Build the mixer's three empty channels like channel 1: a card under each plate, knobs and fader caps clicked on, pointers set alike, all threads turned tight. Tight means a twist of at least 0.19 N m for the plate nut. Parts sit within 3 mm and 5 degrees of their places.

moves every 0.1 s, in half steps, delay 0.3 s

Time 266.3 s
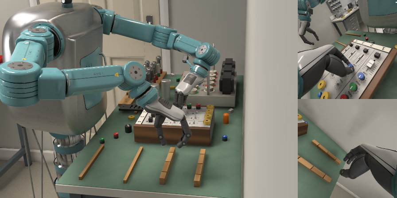C521 R507630499500600500597500477030t515524624i524569626m506569625e420572469 L518642586478596514555501583003t518466624i516440625m506455563e509591658

L499502503
L499492503
L500484500
L500486500
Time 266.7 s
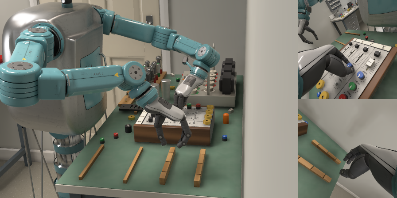C521 R508630499500600500597500477030t515524624i524569626m506569625e420572469 L518643586478597515555500583003t518466624i516441624m506455563e509591658

hold
hold
L500500500
hold
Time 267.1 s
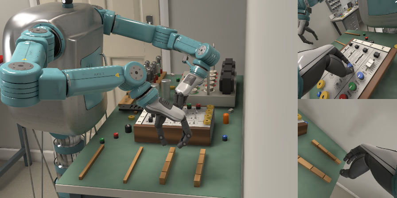C521 R508630499500600500597501477030t515524624i524569626m506569625e420573469 L518642587478596515555500583003t517466624i516440625m506455563e509591658

Lt502482493
hold
L500500500
hold
hold
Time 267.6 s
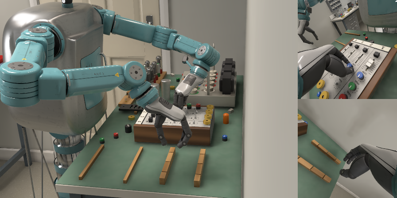C521 R508630499500600500597500477030t515524624i524569626m506569625e420572469 L518643587478596515555500583003t517465624i516440625m506455563e509591659

hold
L500500500
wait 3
Lt501486496i502515495
Lt501495498i501506498
Lt500501500i500499500
Lt500501500i500499500
Lt500501500i500498500
Lt500502500i500498500
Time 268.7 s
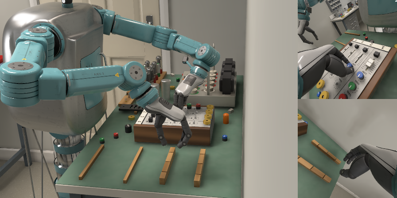C521 R508630499500600500597500477030t515524624i524569626m506569625e420572469 L518643587478596515555500583004t517466624i516440625m506455563e509591658

Lt500502500i500498500
hold
Lt499502500m500500503
Lt499502500i500499500m500501506
Lt498502500m500501504
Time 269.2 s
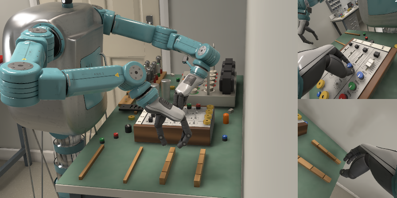C521 R508630499500600500597500477030t515524624i524569626m506569625e420572469 L518643587478596515555500583009t517469624i515436625m506455563e509591658

Lm500501506
Lt499501500m500499504
L500498500t499503500i499498500
L500476500m500500502
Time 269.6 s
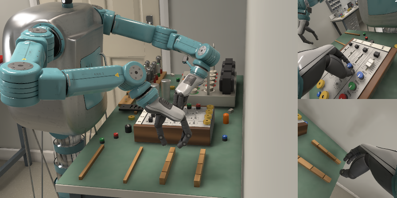C521 R508630499500600500597500477030t515524624i524569626m506569625e420572469 L518643587478596515555500583011t516471624i516435625m506456568e509591658

L499450503499496498500i500498500m500500502
L503440527499490498500
L507444558499482498500m500500502
L509464585498478496500
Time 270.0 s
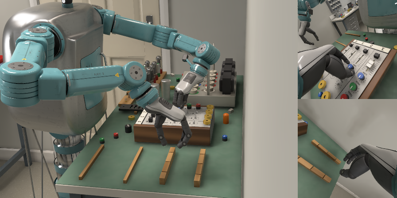C521 R508630499500600500597500477030t515524624i524569626m506569625e420572469 L518639587478596515555500584014t515474624i515433625m506456572e509591659

L509482600497478497500m500501501e479490615
L510498606497476497500e468492615
L511504608498476496500e459494610
L511508608500476496500e453494600
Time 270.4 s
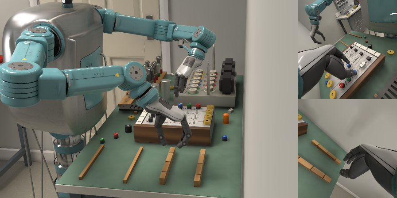C521 R508630499500600500597500477030t515524624i524569626m506569625e420572469 L520630600479597511543499590015t515474624i515432625m507456574e509587674

L510508606500478496500e448490593
L510508606498476496500
L510508606499476498500
L510506606500476496500
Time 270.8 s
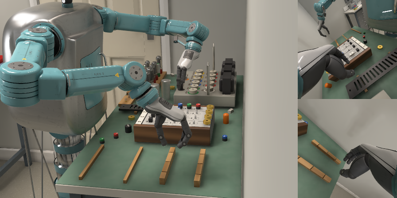C521 R508630499500600500597500477030t515524624i524569626m506569625e420572469 L522630623481598506526500596015t515474624i515432625m507456574e501585698

L510506606500478496500
L511508608500478496500
L512508608500476496500
L512508606500476496500
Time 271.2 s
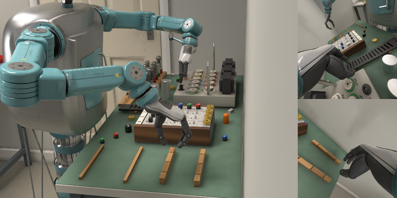C521 R508630499500600500597500477030t515524624i524569626m506569625e420573469 L524632646484599501509500600015t515474624i515432625m507456574e488582716

L510506606500476496500
L510508606502476495500
L510508606503476497500
L510508606503476497500
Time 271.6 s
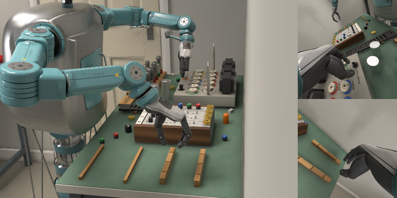C521 R508630499500600500597500477030t515524624i524569626m506569625e420573469 L527633669487599498491500600015t515474624i515432625m507456574e475578726

L510508606502478495500
L510508606502478495500
L510506606502476495500
L510508606503476497500
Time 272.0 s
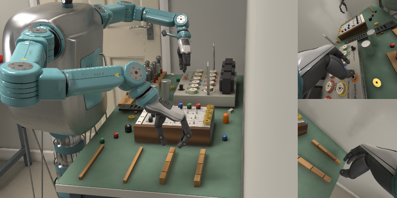C521 R508630499500600500597500477030t515524624i524569626m506569625e420573469 L529635692490600498474500596015t515474624i515432625m507456574e465572732

L510508606503476497500
L511510604503476497500
L511512604503476497500
L509524598505476496500
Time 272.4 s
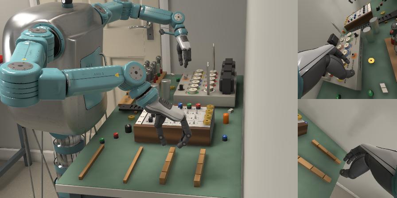C521 R508630499500600500597500477030t515524624i524569626m506569625e420572469 L532637715494600497457500590015t515474624i515432625m507456574e460569734

L507536590505478496500
L507548569503480497500
L504554546503484497500
L504550524504488498500
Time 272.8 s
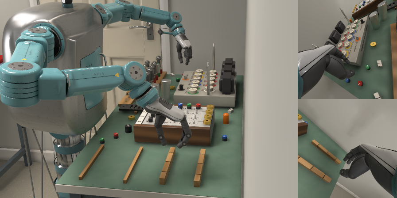C521 R508630499500600500597500477030t515524624i524569626m506569625e420573469 L534640736498600499442500581015t515474624i515432625m507456574e462571733

L501538508504492498500
L500522500
L500508500
L500502500
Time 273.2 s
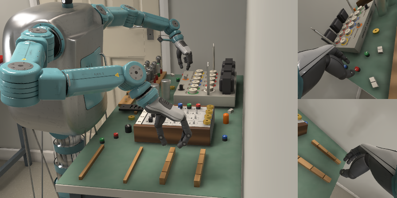C521 R508630499500600500597500477030t515524624i524569626m506569625e420573469 L535651745499600500433500575015t515474624i515432625m507457574e466578730

hold
hold
L495510498
L490520496
L492524497
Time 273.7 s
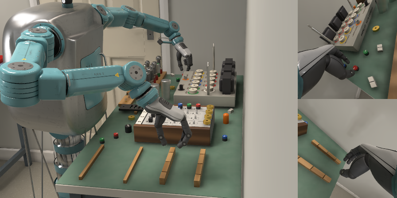C521 R508630499500600500597500477030t515524624i524569626m506569625e420572469 L535653745500600501433499574015t515474624i515432625m507457574e467579730

L496522500
L500516500
hold
hold
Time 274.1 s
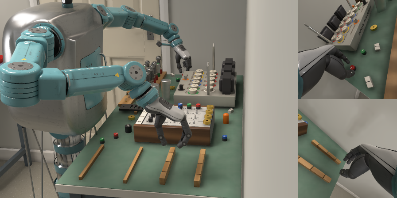C521 R508630499500600500597500477030t515524624i524569626m506569625e420573469 L534656745500600501433499574015t515474624i515432625m507457574e466580730

hold
Lt500496500i500505500
hold
Li500505500
Lt500497500i500505500
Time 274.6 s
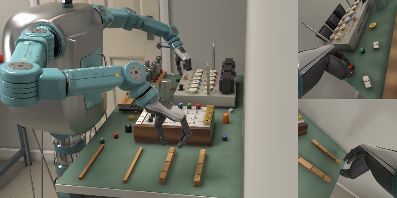C521 R508630499500600500597500477030t515524624i524569626m506569625e420573469 L534658745500600501433499574015t515474624i515432625m507457574e467581730

Lt500497500i500505500
Lt500497500i500505500
Lt500501500i500501500
Lt500496499i501505498m500500499
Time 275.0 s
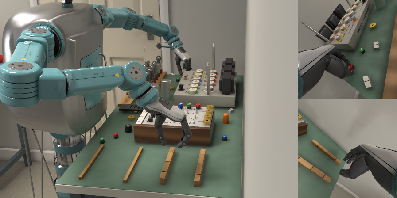C521 R508630499500600500597500477030t515524624i524569626m506569625e420573469 L534658745500600501433499574008t515470624i516438626m507457574e467581730

Lt501491498i502509497m500500497
Lt501488497i502511496
Lm500500497
Lt501488497i501511497m500500497
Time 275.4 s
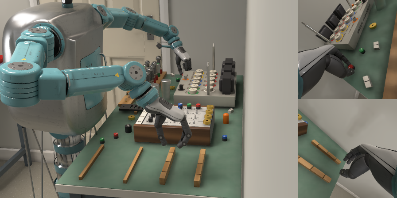C521 R508630499500600500597500477030t515524624i524569626m506569625e420573469 L534658745500600501433499574006t515470624i516441626m507457574e467581730

Lm500500497
Lm500500497
Li502511496m500500497
L500490500
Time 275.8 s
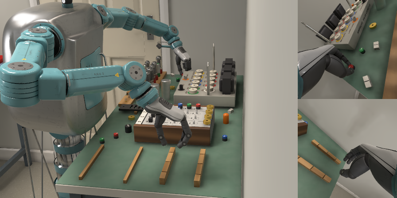C521 R508630499500600500597500477030t515524624i524569626m506569625e420573469 L534658745500600501433499574004t515468624i516442625m507456570e467581730

L499470498497502499500m500500497
L500446494497506499500
L500424485500512500500m500500497
L501414465500518500500
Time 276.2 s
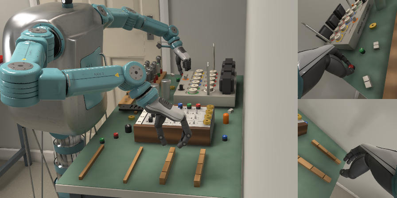C521 R508630499500600500597500477030t515524624i524569626m506569625e420573469 L534657745500600501433499574004t515468624i516442625m507456567e466580730

L501420439500520500500
L500438418500520500500m500499499
L500460402500520500500
L501478393498520501500
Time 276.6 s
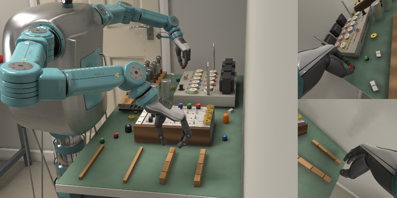C521 R508630499500600500597500477030t515524624i524569626m506569625e420572469 L534643741500600500439500579004t515468624i516442625m507456564e462573733

L502490391498522501500
L501496389498522501500
L501496389498520501500
L501496389498520501500
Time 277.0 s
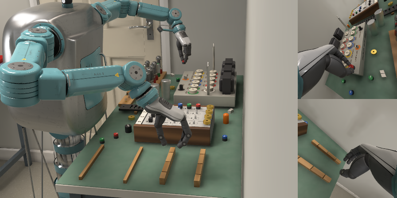C521 R508630499500600500597500477030t515524624i524569626m506569625e420573469 L534633721500600501452500588004t515468624i516442625m507455563e458567734

L501496389499520498500
L501496389499520498500
L502494391498520501500
L502496391498520501500e550534475
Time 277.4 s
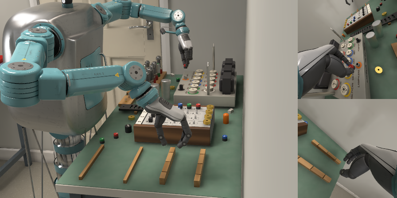C521 R508630499500600500597500477030t515524624i524569626m506569625e420573469 L534632697500600500466500594004t515468624i516442625m507455563e461569733

L502496391500520500500e553530471
L499496390500520500500
L501496389498520501500
L501496389497520499500
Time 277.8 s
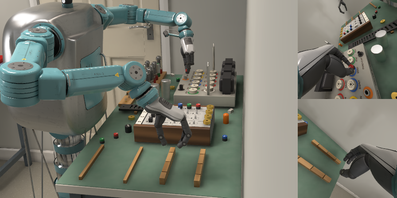C521 R508630499500600500597500477030t515524624i524569626m506569625e420572469 L534631673500600500480500598004t515468624i516442625m507455563e469576729

L499496390499520498500
L500496392500522500500
L502496391500520500500
L502494391500520500500e561514423
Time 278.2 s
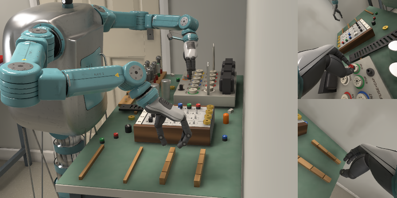C521 R508630499500600500597500477030t515524624i524569626m506569625e420573469 L534630649500600500495500600004t515468624i516442625m507455563e482584720

L501494389500520500500e557508418
L501496389497520499500e552508411
L501496389497520499500
L500498392500520500500
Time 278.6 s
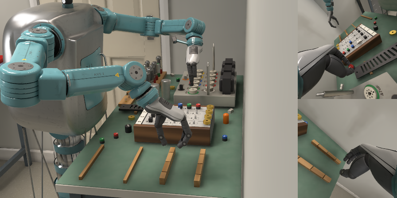C521 R508630499500600500597500477030t515524624i524569626m506569625e420573469 L534629626500600500511500599004t515468624i516442625m507455563e496589705

L501502393500520500500
L500510402499518498500
L501522419499516498500
L500530444500512500500t502488496
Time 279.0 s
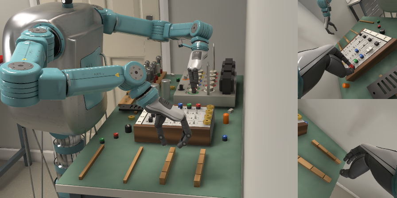C521 R508630499500600500597500477030t515524624i524569626m506569625e420572469 L534629602499600500526500597004t515468624i516442625m507455563e506590684

L500534470500508500500
L500528489499504498500
L499514498
hold
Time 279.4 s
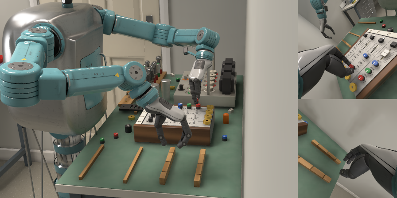C521 R508630499500600500597500477030t515524624i524569626m506569625e420572469 L534633585499600500537500593004t515468624i516442625m507455563e509591665

hold
L502504499t502487496i502513496
L504508498t502484495i503515494
L504510498i503516494
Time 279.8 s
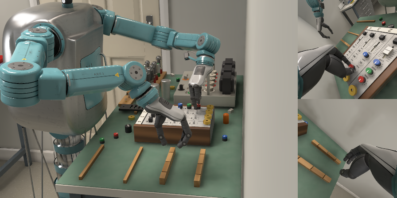C521 R508630499500600500597500477030t515524624i524569626m506569625e420572469 L534636583500600500539500592004t516467624i516441625m507455563e508593664

L502510499t502483495i503517494
L500510500
L500510500
L500510500
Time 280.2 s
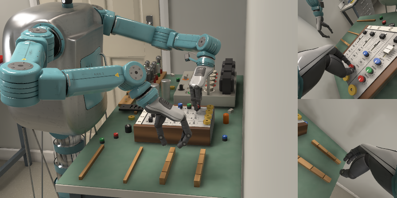C521 R508630499500600500597500477030t515524624i524569626m506569625e420572469 L534638583500600500539500592004t516467624i517442625m507455563e508593663

L499510498
L499508498
hold
hold
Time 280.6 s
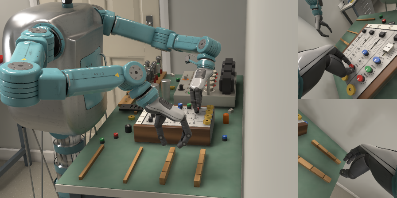C521 R508630499500600500597500477030t515524624i524569626m506569625e420572469 L534640583500600500539500592003t516467624i518441626m507455563e508594663

L501502502500494500500t502482493i501519492
L499504503500488500500i501520492e501498513
L501512502t503481493
L501520502
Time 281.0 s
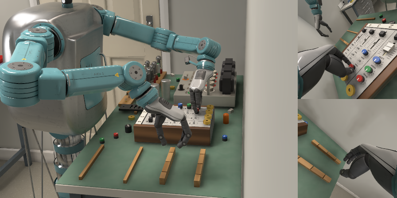C521 R508630499500600500597500477030t515524624i524569626m506569625e420572469 L534640583500600500539500592003t516467624i518441626m507455563e508595663

L500528500
L499536503
L499532503
L495520504t503482494
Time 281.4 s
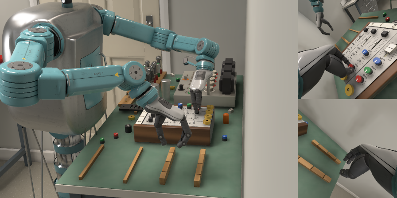C521 R508630499500600500597500477030t515524624i524569626m506569625e420572469 L534641582501600499534501594003t516467624i516442626m507455563e508595664

L495510504
L495500504
L495490504
L497484503
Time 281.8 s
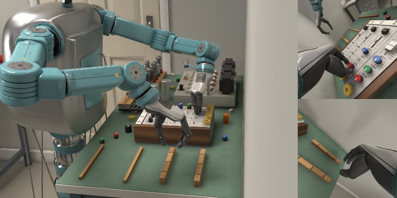C521 R508630499500600500597500477030t515524624i524569626m506569625e420572469 L535643582501600499534501594001t514466624i516444625m507455563e507596664

L496484502i503519492
hold
hold
Lt502489496i502510496
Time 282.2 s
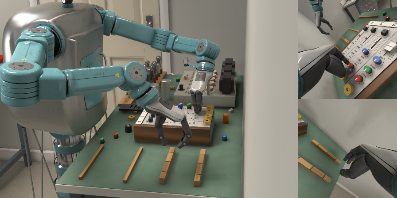C521 R508630499500600500597501477030t515524624i524569626m506569625e420572469 L535642583500600500534500594001t513465623i516444625m507455563e508595664

Lt502487496i502512495
Lt500501502i499498502m499501512
Lt501500502
L500502500t501498501i500500501
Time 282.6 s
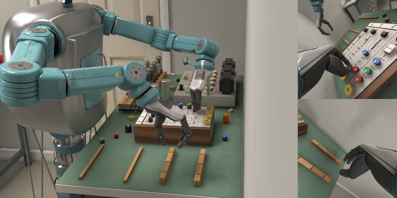C521 R508630499500600500597500477030t515524624i524569626m506569625e420572469 L534641583500600500534500594000t515460622i517450623m507455563e508595664

L500506500t501496500
L500508500t501494498i501505498m501500500
Lm500500497
Lt501495498i501506498
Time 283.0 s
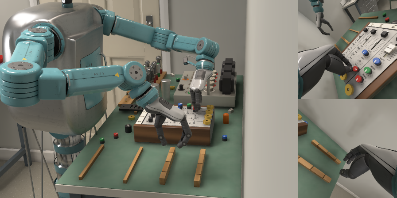C521 R508630499500600500597500477030t515524624i524569626m506569625e420572469 L534641583500600500534500594000t514461624i517448625m506456574e508595664

L500500500m500500497
Lm500500497
hold
hold
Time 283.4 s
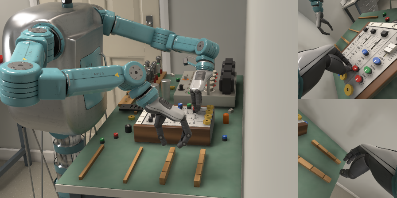C521 R508630499500600500597500477030t515524624i524569626m506569625e420572469 L534641583500600500534500594000t515459624i517449625m506456572e508595664

hold
Li501505498
Lt501500499i500499499m500500502
Lt501508500i499490500m500500504
Lt500513501i498485501m500500505
Lt500513501m500500502
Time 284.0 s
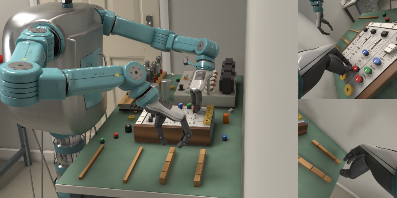C521 R508630499500600500597500477030t515524624i524569626m506569625e420572469 L534641583500600500534500594000t515459624i517449625m506456569e508595664

Lt500507500m500500501
Lt500503500
hold
hold
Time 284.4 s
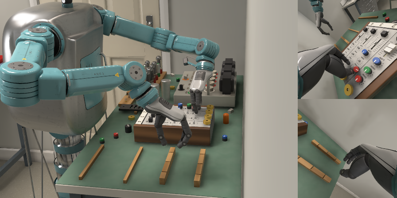C521 R508630499500600500597500477030t515524624i524569626m506569625e420572469 L534641583500600500534500594010t515471624i515436626m506456574e508595664

hold
L504498498
L506494500
L504486500
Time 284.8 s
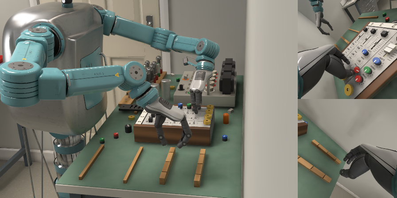C521 R508630499500600500597500477030t515524624i524569626m506569625e420572469 L534641583500600500534500594012t515473624i515435626m506456574e508595664

L502478504
L497474508
L491474510
L494482507
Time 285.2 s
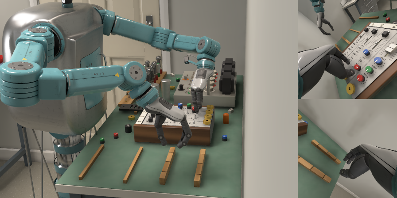C521 R508630499500600500597500477030t515524624i524569626m506569625e420572469 L535639583500600500534500594012t515473624i515435626m506456574e508594664

hold
hold
hold
L498500501500486500500
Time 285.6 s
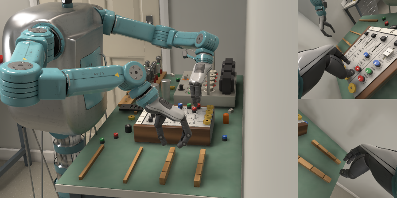C521 R508630499500600500597500477030t515524624i524569626m506569625e420572469 L534635584500600500534500594012t515473624i515435626m506456574e508592666

L499500503500470500500
L498500505500456500500
L498500505500446500500
L498500505500438500500
L498498505498434501500
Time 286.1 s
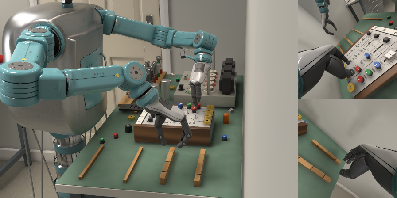C521 R508630499500600500597500477030t515524624i524569626m506569625e420572469 L534635584500600500524500597012t515473624i515435626m506456574e508593669

L495498504498432501500
L495500504500432500500
L498500505500432500500
L498500505498432501500e498508490
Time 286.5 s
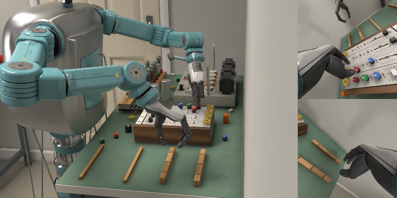C521 R508630499500600500597500477030t515524624i524569626m506569625e420572469 L534634586501600500480500598012t515473624i515435626m506456574e506594677

L498498505498432501500
L497498503500432500500
L497502503501434502500
L497502503501438502500
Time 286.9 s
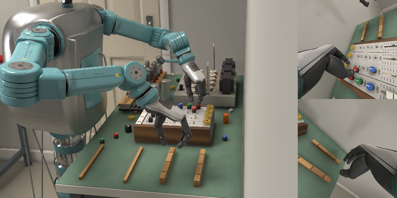C521 R508630499500600500597500477030t515524624i524569626m506569625e420572469 L533634587500600500436500577012t515473624i515435626m506456574e505596677

L500502504500444500500
L499502503500454500500
L498508501500468500500
L500512500500480500500
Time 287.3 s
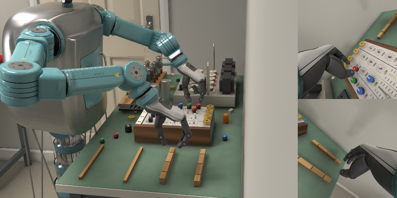C521 R508630499500600500597500477030t515524624i524569626m506569625e420572469 L532634588500600500407500538012t515473624i515435626m506456574e505599670

L500510500
L500504500502498499500
hold
L500500500500500500500
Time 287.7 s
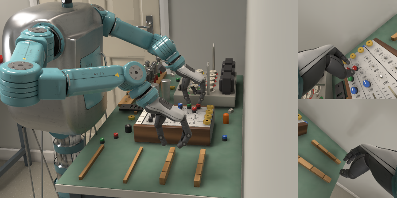C521 R508630499500600500597500477030t515524624i524569626m506569625e420572469 L532636588500600499401500513012t515473624i515435626m506456574e504602664

L499502498
L498510496e502498499
L497518493
L500520494
